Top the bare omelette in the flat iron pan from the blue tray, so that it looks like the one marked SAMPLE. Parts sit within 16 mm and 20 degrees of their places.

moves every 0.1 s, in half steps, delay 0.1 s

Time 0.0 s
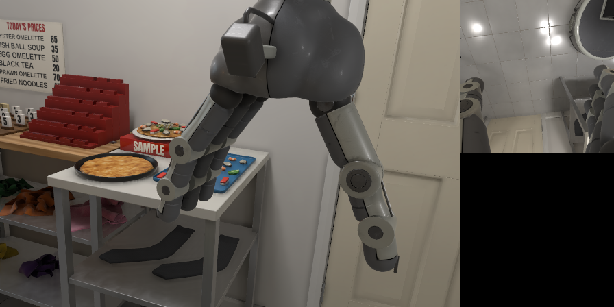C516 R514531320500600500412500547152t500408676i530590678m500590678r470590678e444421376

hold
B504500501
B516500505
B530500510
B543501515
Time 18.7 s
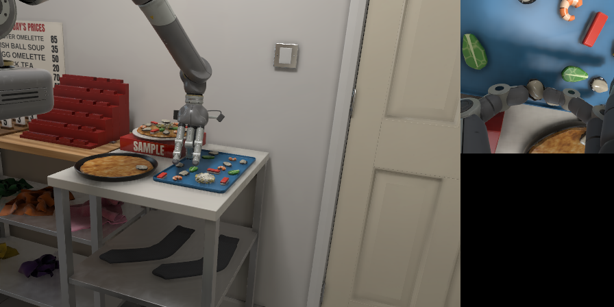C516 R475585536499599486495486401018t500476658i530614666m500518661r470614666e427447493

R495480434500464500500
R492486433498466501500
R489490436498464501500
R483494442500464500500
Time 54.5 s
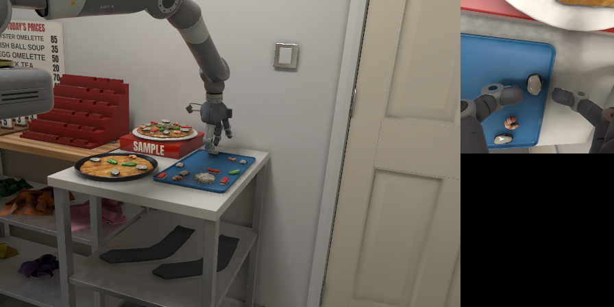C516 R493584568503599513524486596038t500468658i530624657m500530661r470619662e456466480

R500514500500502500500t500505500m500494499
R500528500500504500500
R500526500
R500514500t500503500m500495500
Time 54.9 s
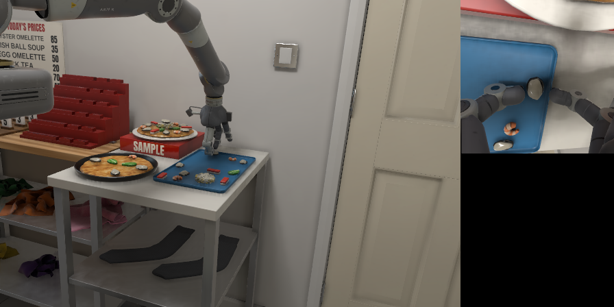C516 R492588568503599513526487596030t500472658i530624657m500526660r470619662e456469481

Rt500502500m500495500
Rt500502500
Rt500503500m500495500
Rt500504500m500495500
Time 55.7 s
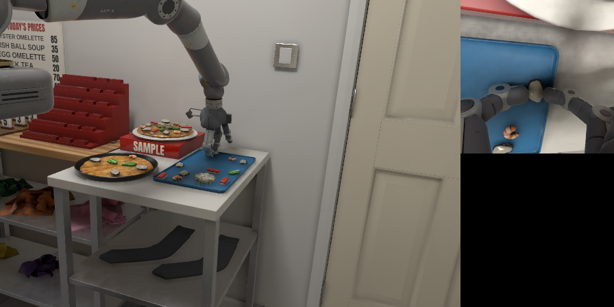C516 R492588568503599513526486596018t500477659i530624657m500518661r470619662e456470481

Ri500495504r500502499
Rt500502499i500495504m500496498r500501499
Ri500496503m500497499r500501499
R499496498i500495504r500499500
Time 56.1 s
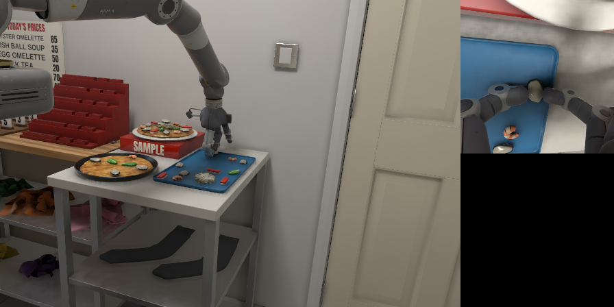C516 R492589568503599513526486596018t500476658i530619661m500517660r470619662e456470481

R498490497i500494504r500496503
R496482486
R492478469i500497502r500496503
R485474448
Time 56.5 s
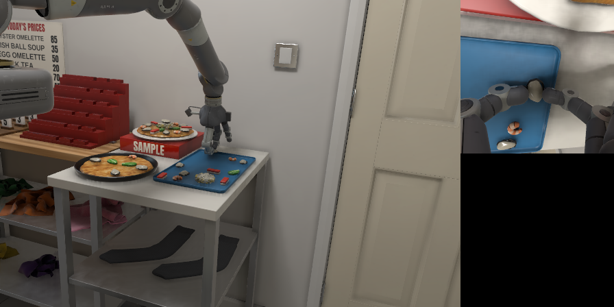C516 R492586566504599513526486596017t500476658i530613666m500517660r470616664e456467480

R478474431
R469474417
R464476409498498501500
R456480409e499428448
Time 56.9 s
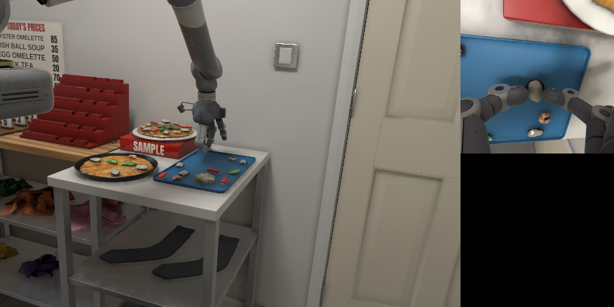C516 R487581552504599514526486596017t500476658i530613666m500517660r470614666e458450471

R453484414
R450488421498494501500
R446492425498490501500
R442494430498484501500
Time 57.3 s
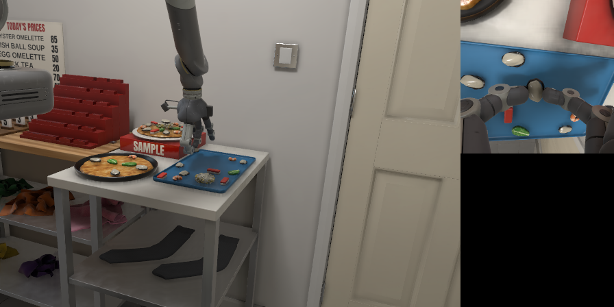C516 R475577531504599514522486596017t500476658i530613666m500517660r470614666e456434461

R440496434498480501500
R436498439498474501500
R432500444498470501500
R426500450498468501500
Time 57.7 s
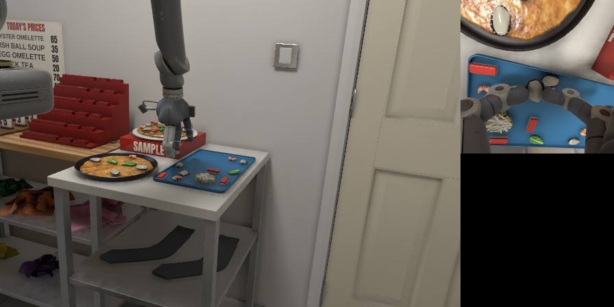C516 R462576517501599514505486599017t500476658i530613666m500517660r470614666e452425455

R422502455498468501500
R419502460498468501500
R416504464498466501500
R411506468498466501500
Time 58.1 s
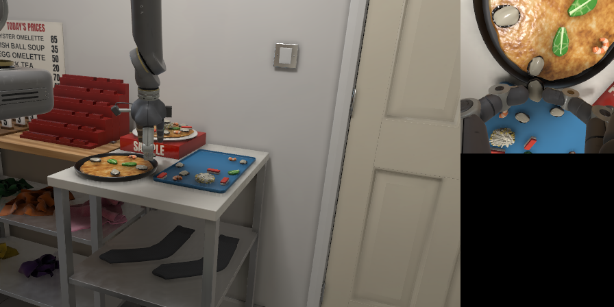C516 R444576507498599514480486597017t500476658i530613666m500517660r470614666e446419455

R410508473500468500500
R413512481500472500500
R418514485498474501500
R423516489498474501500
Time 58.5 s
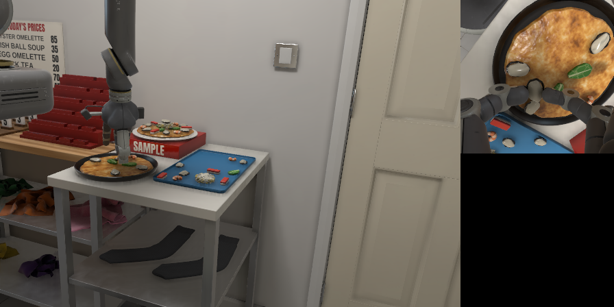C516 R424579502495599513458486590017t500476658i530613666m500517660r470614666e434416463

R425518492498472501500
R432520495500472500500
R449524495500478500500
R468522499500484500500
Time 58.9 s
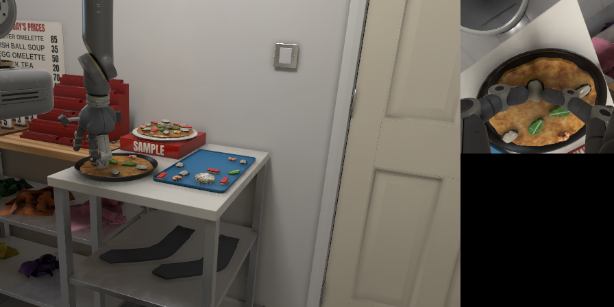C516 R409583500492599511440486579017t500476658i530613666m500517660r470614666e419416474

R488516501
R497508499
hold
hold
